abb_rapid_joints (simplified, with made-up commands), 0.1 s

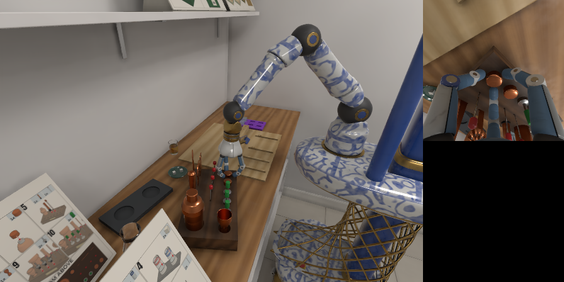R joints -33 38 15 102 -13 38 -80, 404 346 68, 3 6 -100, -70 71 3, 36, tips 0 -25 146, 23 13 146, -22 13 147. Torso joints 531. Base. Camera 44 969 616, 50 -71 -49, -82 -57 -1
MoveAbsJ [-33.0,37.9,15.1,101.8,-12.6,38.3,-80.4], v10, fine, tool0;
g_MoveTo 36.0;
Set_thumb [0.0,-25.4,146.0];
Set_index [23.2,13.0,145.8];
Set_middle [-22.3,13.4,146.6];
Set_torso [531.0];
Set_base [0.0,0.0,0.0];

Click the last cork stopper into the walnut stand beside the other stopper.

MoveAbsJ [-32.8,37.4,15.3,101.7,-12.4,38.9,-80.5], v20, fine, tool0;
g_MoveTo 42.4;
Set_thumb [0.0,-30.7,147.0];
Set_index [27.2,15.9,146.8];
Set_middle [-26.2,15.4,146.6];
Set_base [0.0,0.1,0.0];
